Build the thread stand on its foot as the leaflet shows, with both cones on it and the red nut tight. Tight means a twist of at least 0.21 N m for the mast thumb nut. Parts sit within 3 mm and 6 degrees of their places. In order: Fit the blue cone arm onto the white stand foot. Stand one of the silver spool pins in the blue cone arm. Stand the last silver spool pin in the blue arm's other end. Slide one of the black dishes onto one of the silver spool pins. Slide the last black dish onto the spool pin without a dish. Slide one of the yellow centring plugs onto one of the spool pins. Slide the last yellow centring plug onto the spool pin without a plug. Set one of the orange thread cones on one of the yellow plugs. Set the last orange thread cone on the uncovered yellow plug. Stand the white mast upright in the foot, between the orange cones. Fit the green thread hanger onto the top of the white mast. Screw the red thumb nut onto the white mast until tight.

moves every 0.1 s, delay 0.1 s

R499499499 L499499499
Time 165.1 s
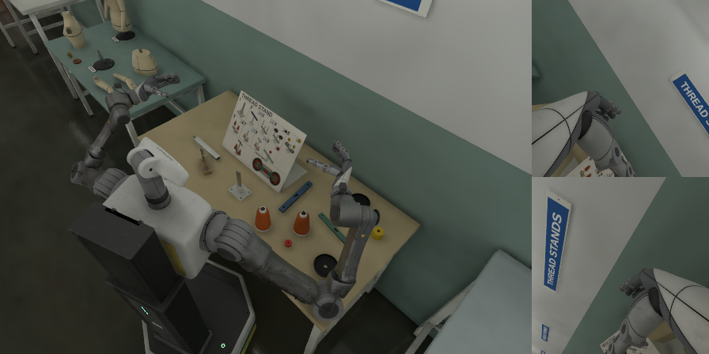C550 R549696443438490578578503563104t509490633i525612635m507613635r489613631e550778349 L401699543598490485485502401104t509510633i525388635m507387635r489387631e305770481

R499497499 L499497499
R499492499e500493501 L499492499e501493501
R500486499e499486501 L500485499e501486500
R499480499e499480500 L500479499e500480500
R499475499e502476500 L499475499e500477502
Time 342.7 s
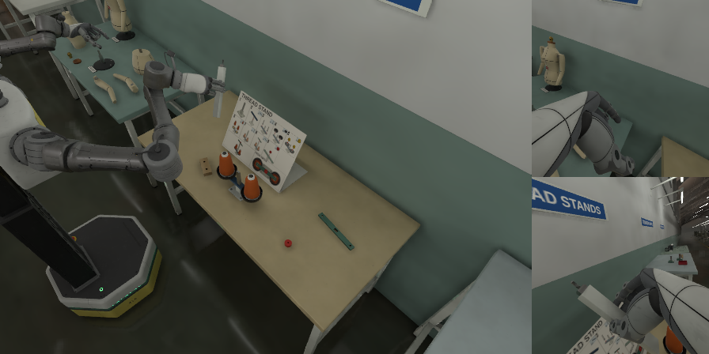C550 R455684518553565555581478446020t515530634i526566636m506566635r489546560e421685422 L301699635576564492490500400044t512491634i517408635m507453581r489456571e177692588

R514544457518504493500t499534487e487526449
R512549458519503494500t499534487e482541451
R511549458519504494500t499534487e477558456
R512549459518504493500t499534487e471567463
R512549460518504493500t499534487e463573467
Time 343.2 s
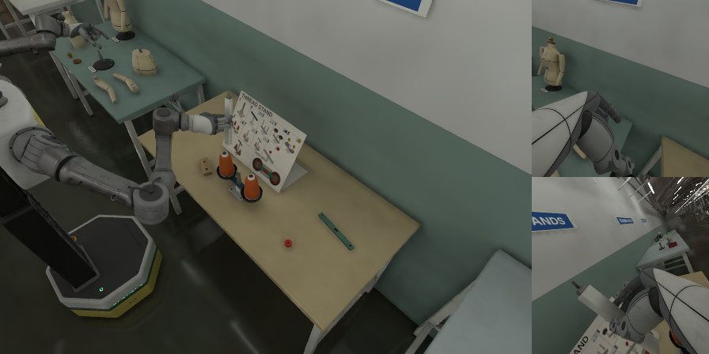C550 R463707495567534566573488433020t515530634i526566636m506566635r489546560e412703396 L301699635576564492490500400044t512491634i517408635m507453581r489456571e177692588

R512547460518504494500t499534487e455577474
R510541465516504495500t499534487e453574485
R507530475511504496500t499534487e459560496
R504516485507503497500t499534487e473539503
R501506494t499534487e488518503
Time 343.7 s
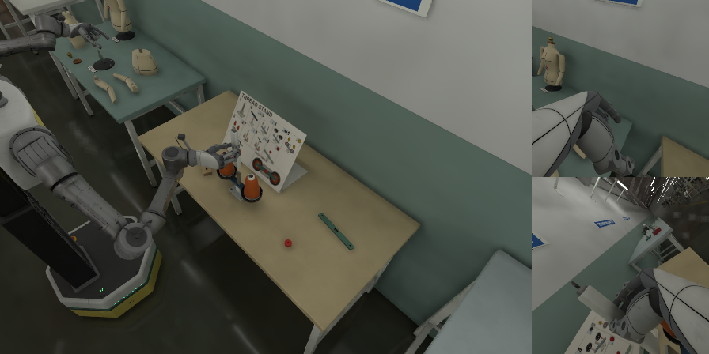C550 R469727478572510568569499427020t515530634i526566636m506566635r489546560e390739383 L301699635576564492490500400044t512491634i517408635m507453581r489456571e177692588

Rt499534487
Rt499534487
Rt499534487
Rt499534487
Rt499534487
Rt499534487
Rt499534487
Rt499534487
R499500498t499534487e496507502
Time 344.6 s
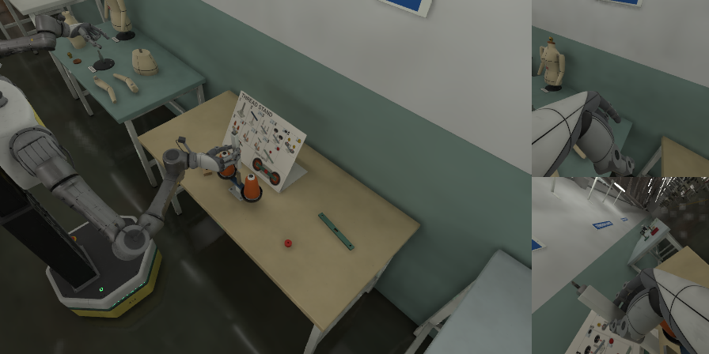C550 R469728477573509568568500427020t515530634i526566636m506566635r489546560e387743384 L301699635576564492490500400044t512491634i517408635m507453581r489456571e177692588

R499502498t499534487e493511503
R499504497t499534487e492511503
R499503497t499534487e492511503
R499504497t499534487e491511503
R499504497t499534487e491511504
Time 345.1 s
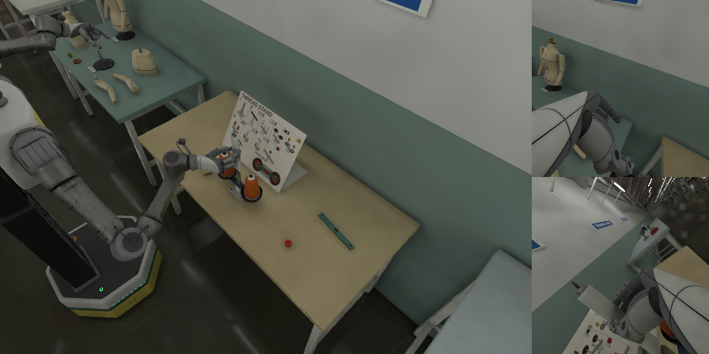C550 R469730476573509568568500427020t515530634i526566636m506566635r489546560e384748385 L301699635576564492490500400044t512491634i517408635m507453581r489456571e177692588

R499504497t499534487e492510504
R499504498t499534487e493510504
R500503499t499534487e493510505
R500502499t498534487e493510506
R499502499t498534487e493510506
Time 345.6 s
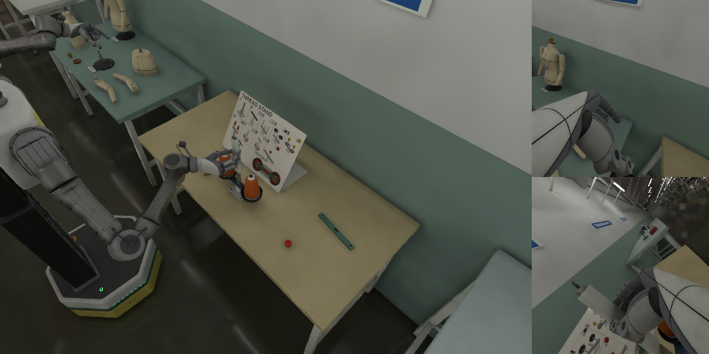C550 R469732476573509568568500427020t515530634i526566636m506566635r489546560e380753387 L301699635576564492490500400044t512491634i517408635m507453581r489456571e177692588

R499502499t498534487e493510506
R499502499t498534487e492510507
R499504499t498534487e492510507
R500506499t498534487e492511507
R500499499t498534487e504497498
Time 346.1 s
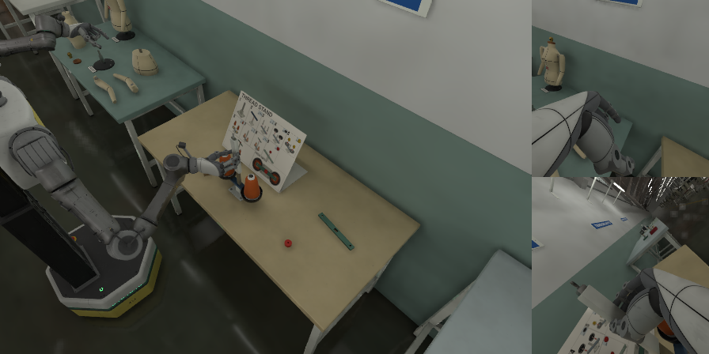C550 R468733476573508568568500427020t515530634i526566636m506566635r489546560e375758390 L301699635576564492490500400044t512491634i517408635m507453581r489456571e177692588

Rt498534487e506492496
Rt498534487
Rt498534487
Rt498534487
Rt498534487
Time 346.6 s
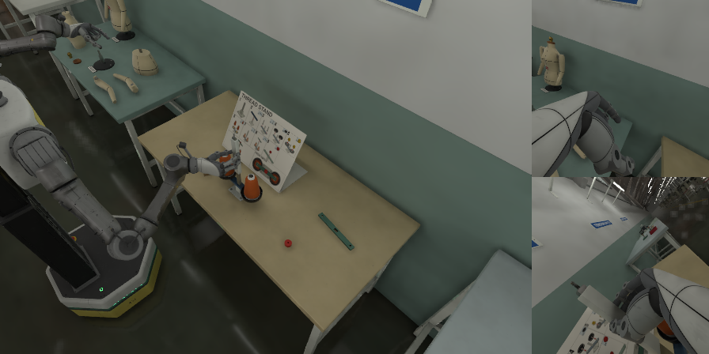C550 R469733476573509568568500427020t515530634i526566635m506566635r489546560e376757389 L301699635576564492490500400044t512491634i517408635m507453581r489456571e177691588

R500499499t498534487
R500500499t498534487
R500501499t498534487
Rt498534487
R499501499t498534487
R499501499t498534487i496482493
